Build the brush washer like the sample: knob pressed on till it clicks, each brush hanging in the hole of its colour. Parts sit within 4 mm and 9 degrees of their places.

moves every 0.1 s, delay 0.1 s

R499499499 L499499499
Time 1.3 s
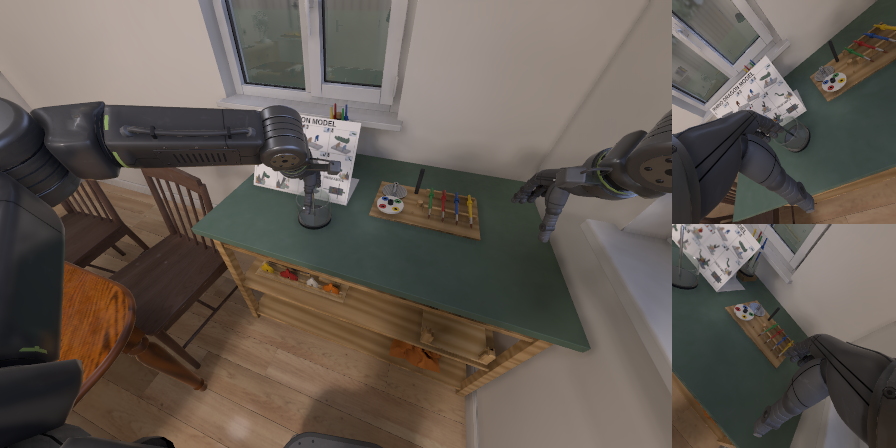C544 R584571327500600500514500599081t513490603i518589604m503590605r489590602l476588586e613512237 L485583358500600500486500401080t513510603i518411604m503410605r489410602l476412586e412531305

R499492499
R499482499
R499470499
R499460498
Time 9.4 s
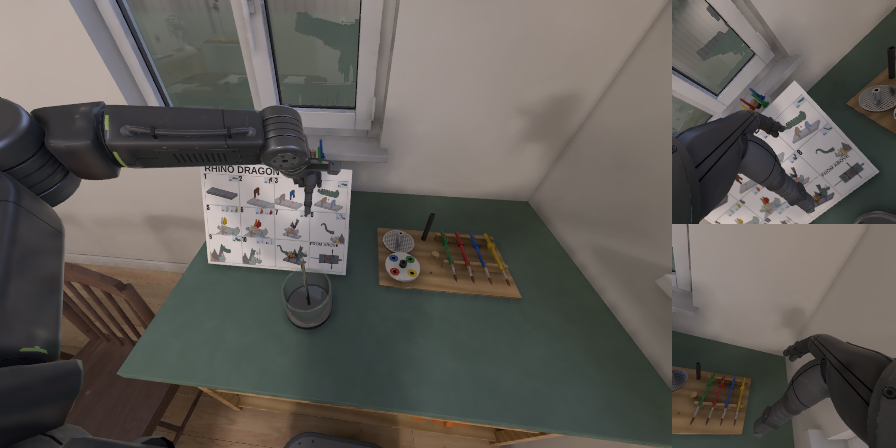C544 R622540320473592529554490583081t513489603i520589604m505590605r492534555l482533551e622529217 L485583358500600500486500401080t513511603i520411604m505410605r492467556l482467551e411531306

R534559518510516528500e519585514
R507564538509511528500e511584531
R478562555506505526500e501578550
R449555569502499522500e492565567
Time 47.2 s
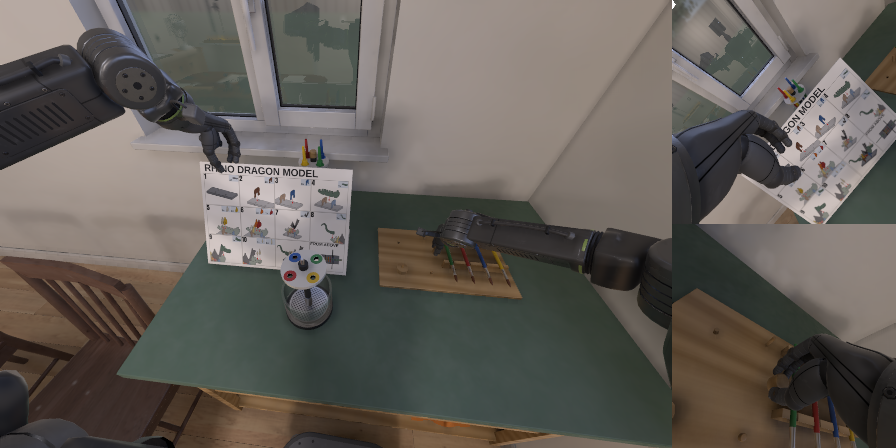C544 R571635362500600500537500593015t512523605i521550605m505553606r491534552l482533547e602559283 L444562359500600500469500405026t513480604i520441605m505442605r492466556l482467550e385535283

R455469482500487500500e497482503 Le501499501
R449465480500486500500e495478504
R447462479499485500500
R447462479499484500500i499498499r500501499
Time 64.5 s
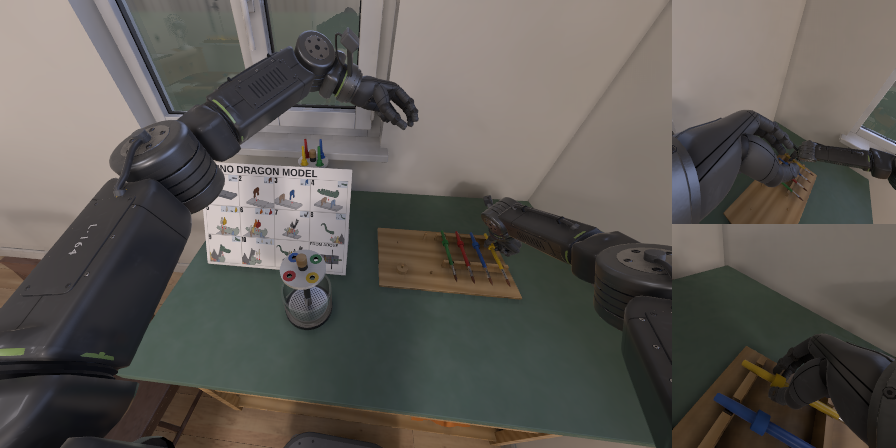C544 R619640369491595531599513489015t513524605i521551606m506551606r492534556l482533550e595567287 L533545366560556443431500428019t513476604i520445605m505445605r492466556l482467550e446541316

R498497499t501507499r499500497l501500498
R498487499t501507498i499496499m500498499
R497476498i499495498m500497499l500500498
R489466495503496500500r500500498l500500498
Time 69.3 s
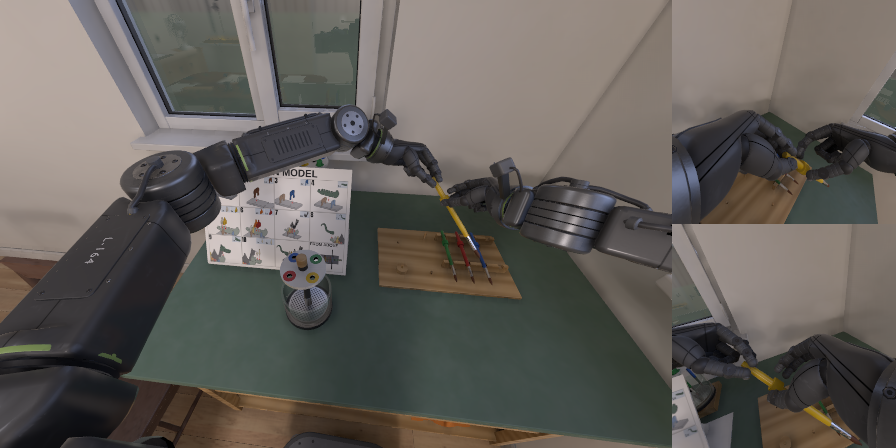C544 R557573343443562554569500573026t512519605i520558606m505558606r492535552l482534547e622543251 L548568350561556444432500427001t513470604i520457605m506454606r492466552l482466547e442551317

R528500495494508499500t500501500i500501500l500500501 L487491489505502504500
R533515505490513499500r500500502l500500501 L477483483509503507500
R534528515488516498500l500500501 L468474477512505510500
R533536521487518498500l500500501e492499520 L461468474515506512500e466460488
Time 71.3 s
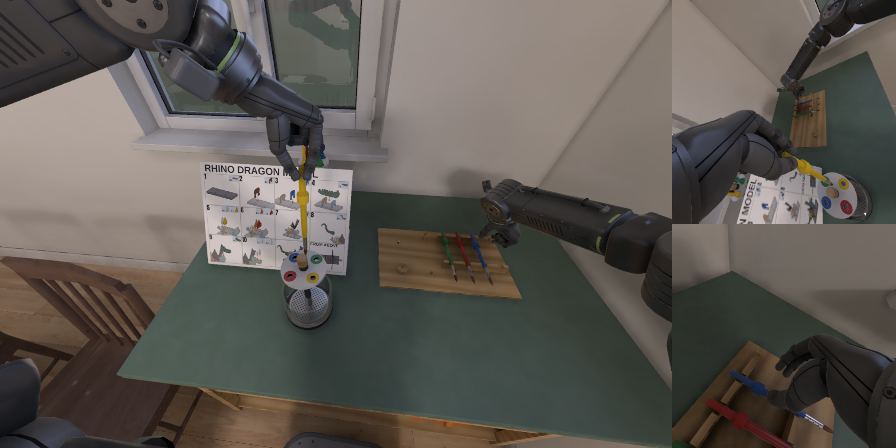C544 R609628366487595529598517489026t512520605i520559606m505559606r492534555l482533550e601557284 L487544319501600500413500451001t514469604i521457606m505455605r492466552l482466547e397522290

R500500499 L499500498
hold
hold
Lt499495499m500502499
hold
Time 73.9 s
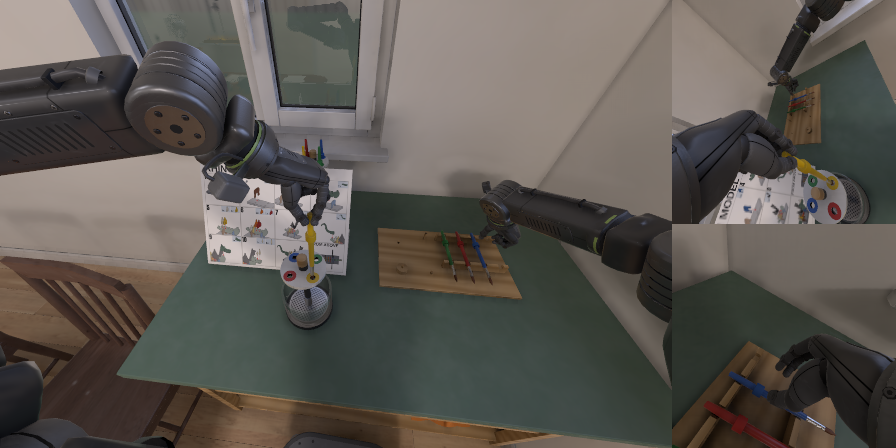C544 R610628366487595530598517489026t512520605i520559606m505559606r492534555l482533550e601557284 L489561316501600503413502452000t513469605i521457606m505454606r492466552l482466547e394528290

R498508503 L499503500t499495498i499503499m500504498r500500499l500500499
R497516508 L499507501
R496524510 L499512501
R495526510 L498517501t499495498i499502499r500500499l501500499
R496525506 L497524501498500499500
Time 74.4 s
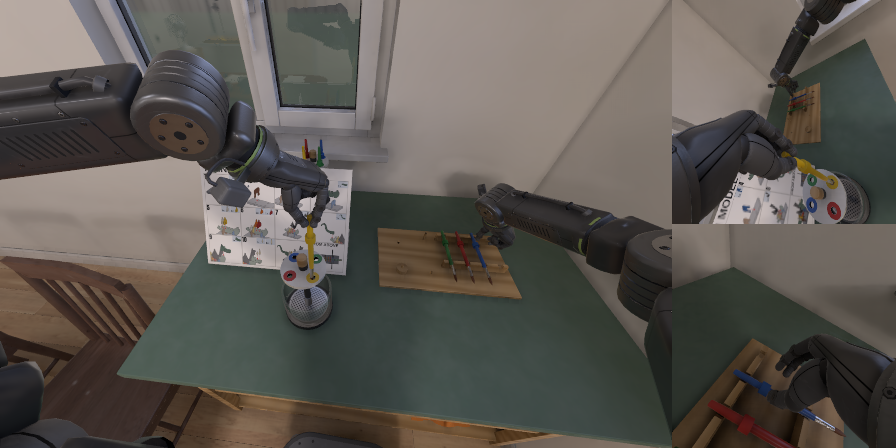C544 R609634369487595529598517489026t512520605i520559606m505559606r492534555l482533550e596563288 L488564317501600503413502452000t513469604i520458605m505454605r492466551l482466546e394529291

R496521502t500504500i500495500m500496500 L496530503497500497500
R498513500t500506500i500493500m500494500 L495538504496500496500t499496499i499500500m500503499
Ri500493500m500494500 L494544505495500496500e492522500
R499501499500499500500t500505500i500492500m500494500 L496546504496500497500t499495499
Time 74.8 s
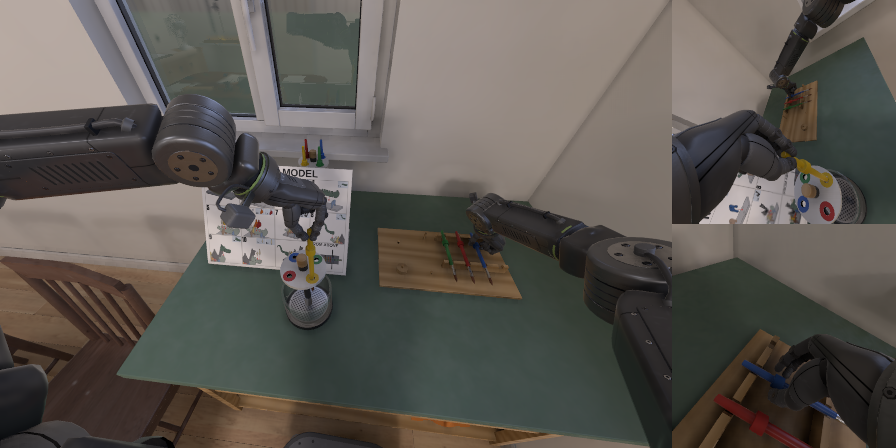C544 R608641370487595529598517489018t512524605i520554606m505554606r492534555l482533550e592567289 L487575318504600499413503452000t513469604i520458605m505454606r492466551l482466546e391536291

Rt500501499i500496499m500494499 L497543502
Rt500503499m500498499 L499535499
Rt501507498i499496498m500498498r500500498l500500499 L500525498t500497499m500503499
Rl500500498 L500514498t500499500m500501500
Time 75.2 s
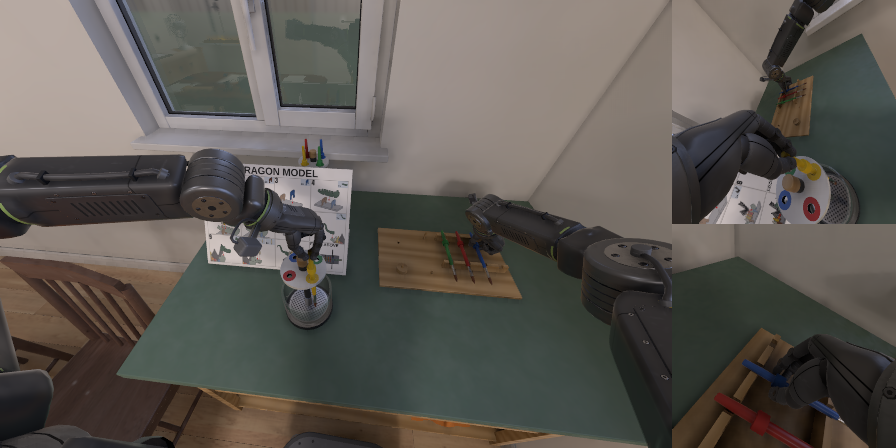C544 R608641370487595529598517489015t512524605i521551606m505551606r492534555l482533550e592567289 L486588319506600496413504451000t512468604i519457605m505454606r492466551l482466546e390541292

R500497498r500500497 L500506499500499500500t500501500i500499500m500499500
R500488498l501500498e501491501 Lt500501500i500498500m500499500
R499477498501500500500r500500498 Lt500502500i500497500m500498500
R492466496503497500500 Lt500503500i500497500m500498500
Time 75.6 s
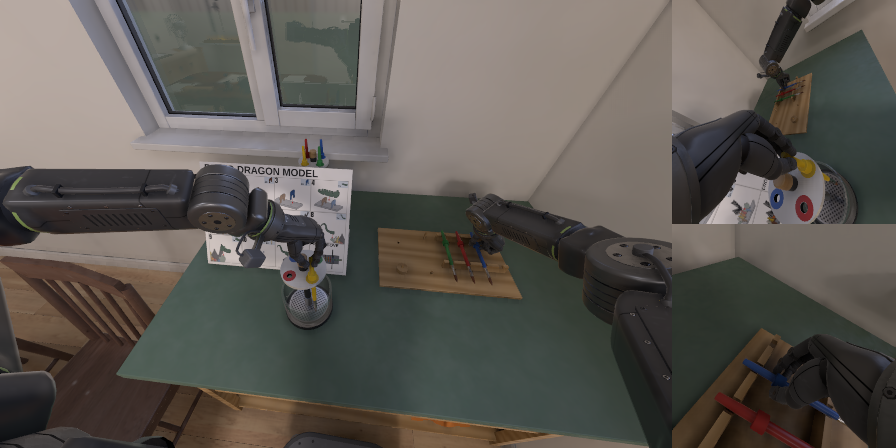C544 R608639370487595529598517490014t512525605i521551606m505552605r492534552l482533547e594564289 L486592319506600496413503451003t512470605i519456605m505452606r492466551l482466546e391543292

R484460492506493500500r500501498l500501499 L500497499t500506500i500492500m500494499r500500501l500500501
R475457487509488501500 L500487498t500506500i500490500m500493499r500500502
R469455484512485502500 L501474499500500499500t500504500i500492500l500500502
R465455482513483502500e529473471 L507460503497499497500r500500502l500500502
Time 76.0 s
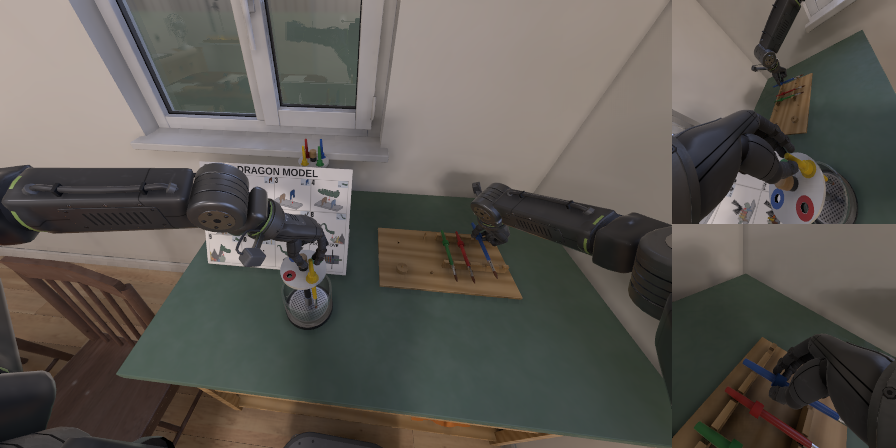C544 R602626368484592535598517500014t512525605i521551606m505552605r492535551l482534546e604554281 L487590319506600496413504451016t512476605i519447605m505446605r492466552l482466547e390541292

R464455482513482502500e525477472 L515453508492498494500
R463457481513482502500e521481474 L526453515488496491500r500500502l500500501
R463458481513482502500e519485474 L533458520485495489500l500500501
R462459480513482501500e517488475 L540466525483494488500r500500502
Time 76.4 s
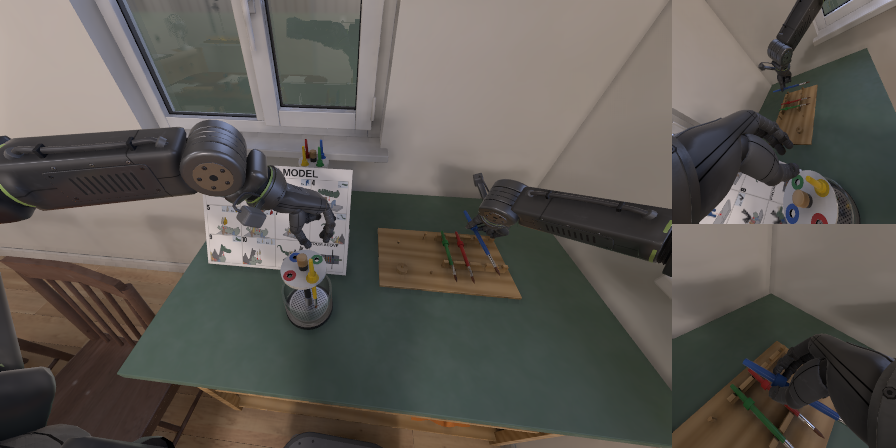C544 R590610363474586545596517523014t512525605i521551606m505552605r492535550l482534546e612547272 L493575323514598487415505448019t512476605i519445605m505444605r492466554l482467548e396536296

R462458479513482501500e515490476 L543472527483494487500l500500501
R462458478513482502500e514491476 L546480529483494487500
R462459477513482502500 L547486531483494486500l500501501
R462459477513482502500 L548492533483493486500e543511527
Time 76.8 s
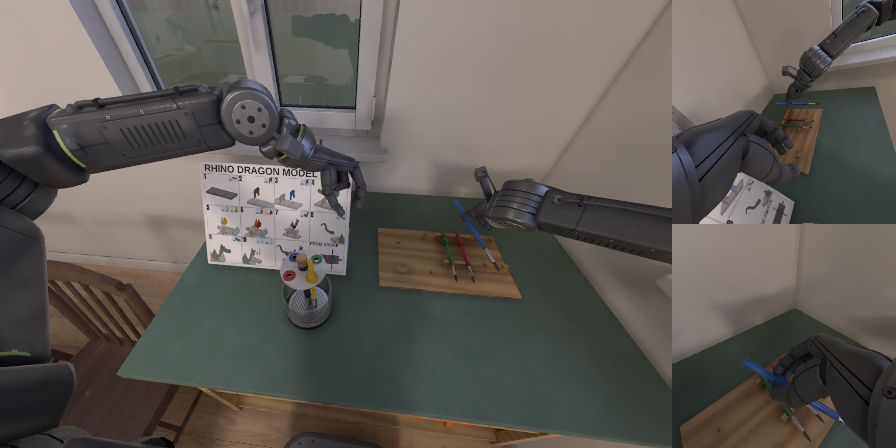C544 R576596356463578551589513544014t512525605i521551606m505552605r492535550l482534546e617543263 L508565331529590468419505441019t512477605i519445605m505444605r492466555l482467550e409536305

R463460477513482501500 L548497534483493487500
R464460477513482501500 L548500535483493487500
R466462478512483501500 L547502535483493487500
R472468481510486502500 L545502536484493487500
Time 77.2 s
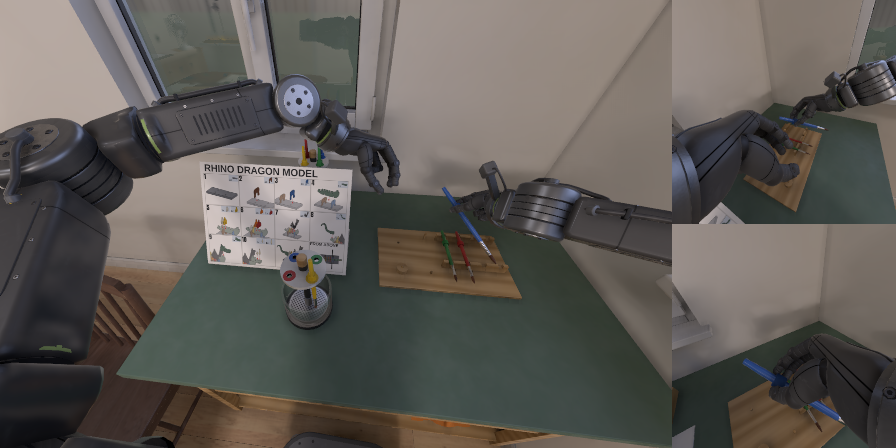C544 R563582348452569554578505563014t512525605i521551606m505552605r492535550l482534546e620542256 L526563343544576453424503435019t512477605i519445605m505444605r492466555l482467550e425542314

R478475485508489501500 L542502534484493487500
R487485490 L535501529487494489500
R493493495 L527500522490495492500
L515500513494497495500
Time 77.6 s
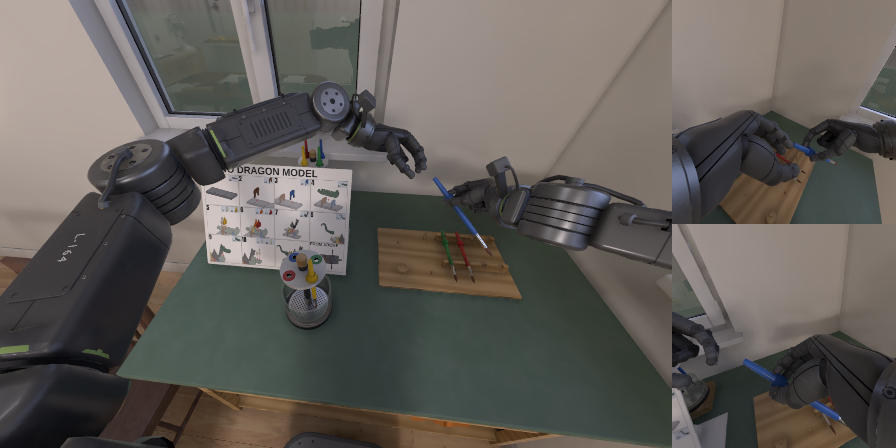C544 R556574344445564553570500572014t512525605i521551606m505552605r492535550l482534546e621542254 L540563354557560443429500429019t512477605i519445605m505444605r492466555l482467550e441549317

L506500505
hold
hold
hold
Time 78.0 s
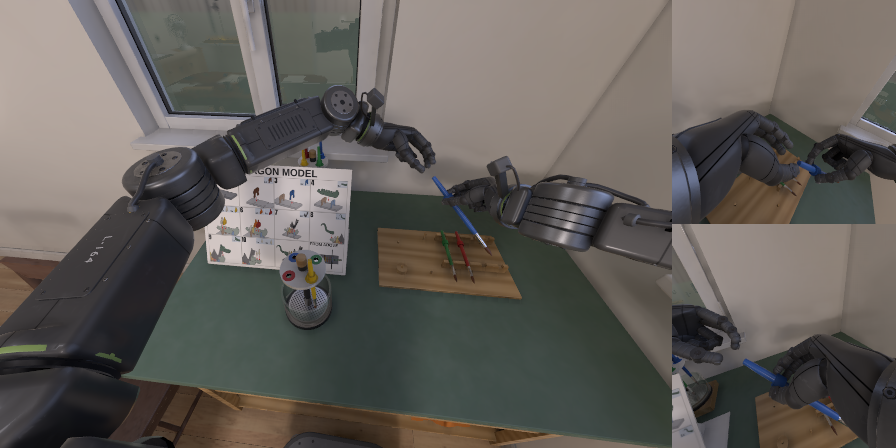C544 R556574344445564553569500572014t512525605i521551606m505552605r492535550l482534546e621542254 L543563356560556442430500428019t512477605i519445605m505444605r492466555l482467550e443550318

L499500499
L502503496
Rt501506499m500499500 L507508490501500501500e502498500
L511512485
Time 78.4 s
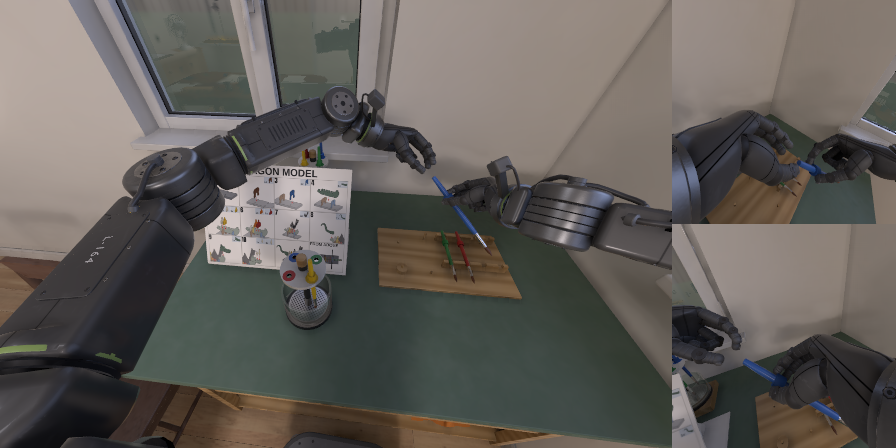C544 R556574344445564553569500572014t512525605i521551606m505552605r492535550l482534546e621542254 L544564355560556442431500428019t512477605i519445605m505444605r492466555l482467550e443550318

Rt501505499 L513513483
Rr500500501 L511511486t500495500i500505500m500505500
hold
L502502496500499500500t500495500i500505500m500505500
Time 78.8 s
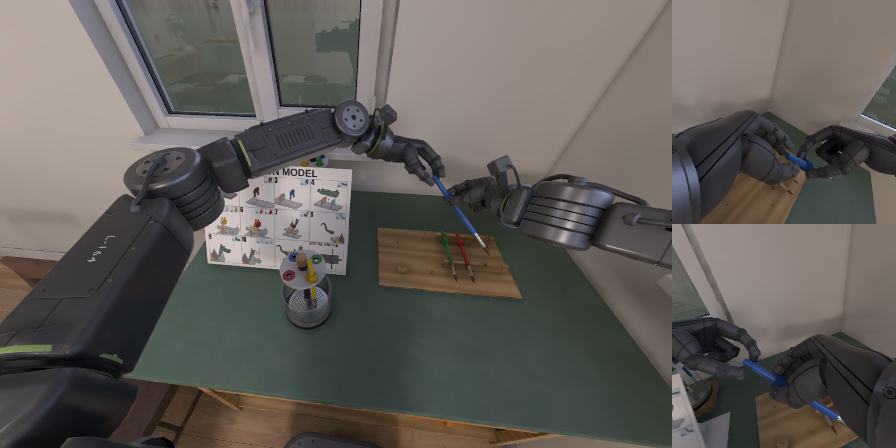C544 R556574344445564553569500572014t512525605i521551606m505552606r492535551l482534546e621542254 L548568351559557443431500428013t512473605i520448605m505448605r492466555l482467550e444551318

Lt500495500i500506500m500505500
Lt500495500i500505500m500505500
Lt500495500i500506500m500505500
Li500506500m500505500
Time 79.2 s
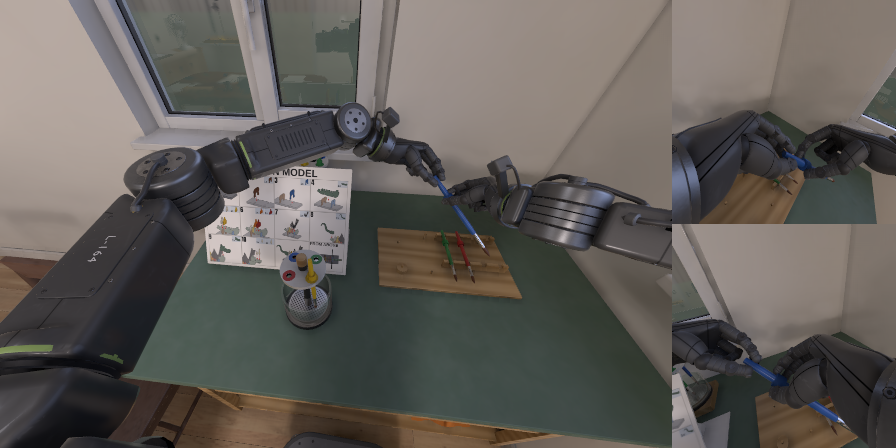C544 R556574344445564553569500572014t513525605i521551606m505552605r492535551l482534546e621542254 L549568351560557443431500427003t512469605i520453606m505453606r492466555l482467550e444550318

Lt500497499i500502499m500501499
R499499499500499500500t501503500i499498500m500499500 Lt501494498i499502499m500501499r500500499l501500499
Rt501500500i500500501m500499500 Lr500500498l501500498
Rt500499500i500501500m500501500 Lt501495498m500502499
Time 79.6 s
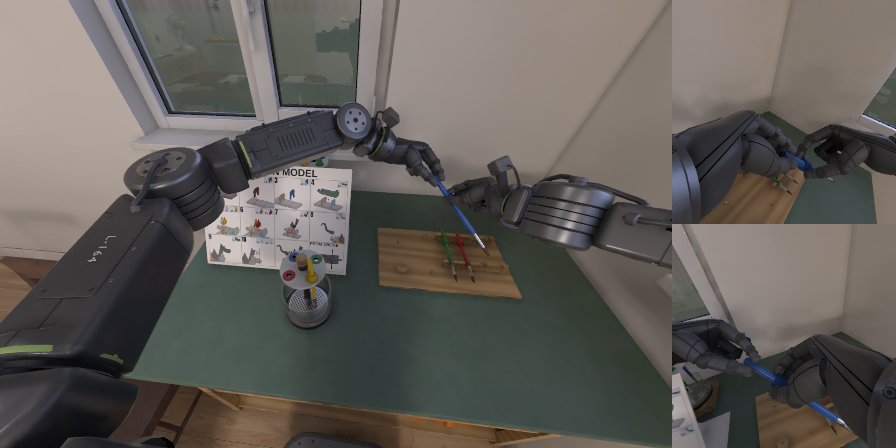C544 R556574344444564553569500572015t513524605i520552606m505552606r492535551l482534546e621542254 L549568351560557443431500427002t512468605i520454606m505453606r492466555l482467549e444550318

Rt500498500i500501500m500502500 Li500503499r500500498
Rt500498500i500502499m500503500
Rt500497500i500503500m500504500 Lt500496499r499500498l500499499
R502495495t500496499i500506499m500505499r500500501l500500501
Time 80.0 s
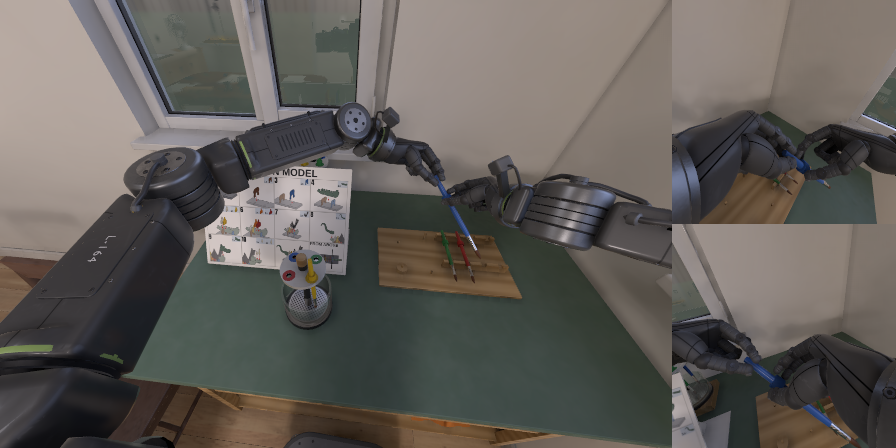C544 R556574344444564553569500573020t513522605i521554606m506555606r492535551l482534546e621542254 L549568351560557443431500427001t513468604i520454606m505453605r492466553l483467548e444550318

R509487489t500498500r500499502l500499502
R518488489498503500500t500499500m500502500r500499503l500499502e506496482 L493496496502501502500
R525499495495508499500l500499502 L484490491505502504500
R528514506491513499500i499500500r500500502 L472482486508503507500
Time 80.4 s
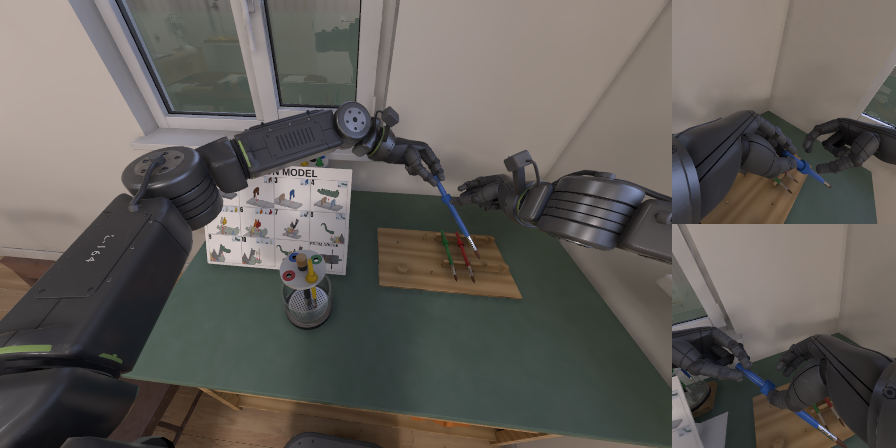C544 R562571341446565553571502570026t513520605i521559605m506559605r492534554l482533548e622541249 L547567350558559444431500428001t513468605i520455606m505453605r491466552l482467547e441549318

R527528515488516499500l500500501 L460475482512503510500
R525535521487517498500l500500501 L453469481514504513500
R525539523487518498500 L449465480516504514500e461460483
R526539523487518498500 L449463479516505514500e464460480
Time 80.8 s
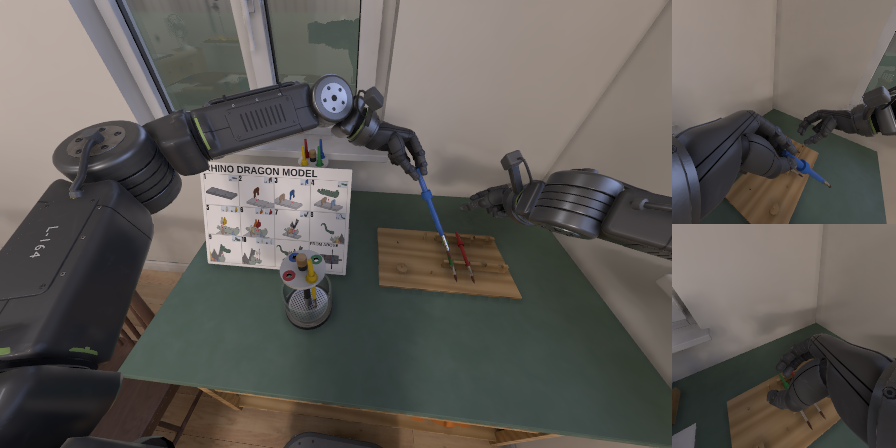C544 R572583348457574552583510554026t513520605i520559605m506559605r492534555l482532550e620542255 L532558344547574452428502431001t512468605i520455606m505453605r491466552l482467547e429537314

R526540522487518498500 L448462479516505514500e465465478
R525541522486518498500 L447463481516505515500e468470477
R525541522486519498500 L446464482516505515500e470474476
R525541522487519498500 L445468483516505515500
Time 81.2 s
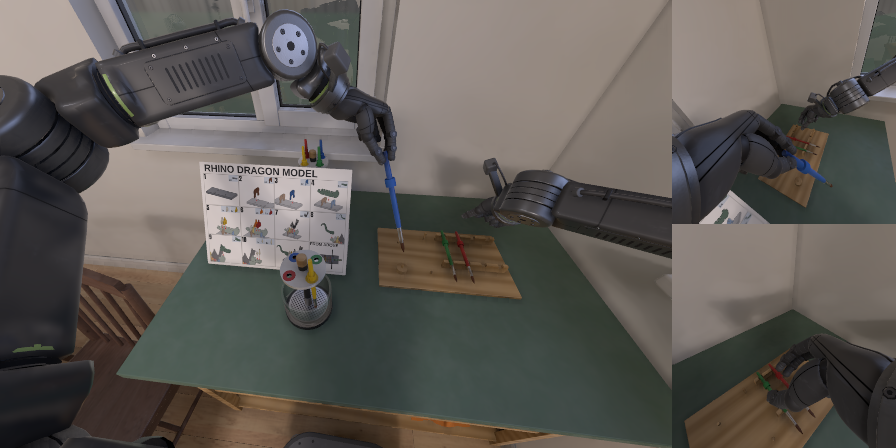C544 R582597356469582547593516533026t513520605i520559605m506559605r492534555l482532550e615543266 L514546339532589467424503435001t512468605i520455606m505453605r491466552l482467547e417526306

R525542521487519498500e476510535 L443471483516504514500
R524544520487518498500e473513536 L441478484516504515500
R523544519487518498500e470518537 L440485485517505515500
R522543517487517498500e469521534 L442496486516505515500
